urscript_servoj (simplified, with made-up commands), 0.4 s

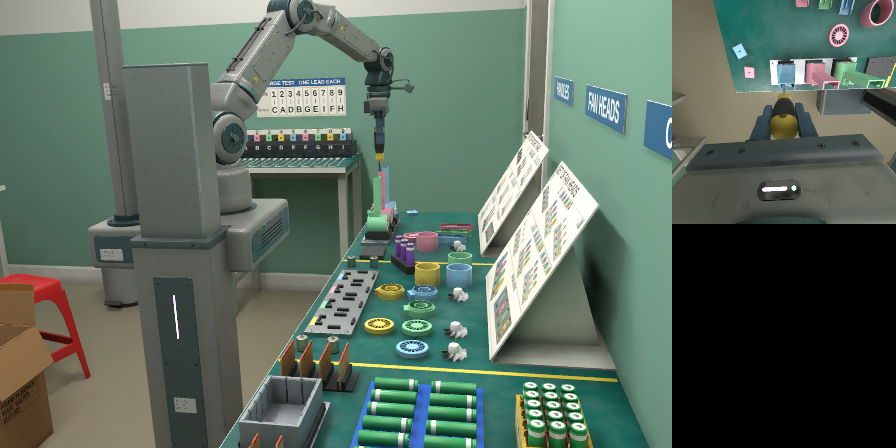R joints 26 40 -5 75 3 65 56, 590 -297 1059, 0 -1 -100, -100 -5 0, 31. Torso joints 582. Base. Camera -1285 -549 1285, 95 20 -24, 20 -98 -4
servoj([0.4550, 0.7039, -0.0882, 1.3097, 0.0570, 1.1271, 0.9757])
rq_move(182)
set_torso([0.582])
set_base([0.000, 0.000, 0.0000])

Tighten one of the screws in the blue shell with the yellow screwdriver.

servoj([0.5720, 0.7050, 0.1101, 1.3089, -0.0808, 1.1221, 0.1494])
rq_move(254)
set_base([0.000, 0.000, -0.0003])
